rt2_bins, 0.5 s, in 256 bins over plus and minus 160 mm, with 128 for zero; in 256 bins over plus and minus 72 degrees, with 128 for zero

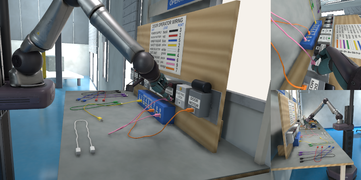R 630 -186 190, 72 -11 -68, 15 99 0, 3, tips 16 35 124, 17 60 125, 7 45 63, -10 43 55, -22 42 50. Base. Camera 227 -926 392, 32 92 -21, 95 -31 6

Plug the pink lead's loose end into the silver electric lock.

0 145 136 129 128 128 136 255 128 128 128 128 128 128 128 128 128 128 128 128 128 128 128 128 128 128
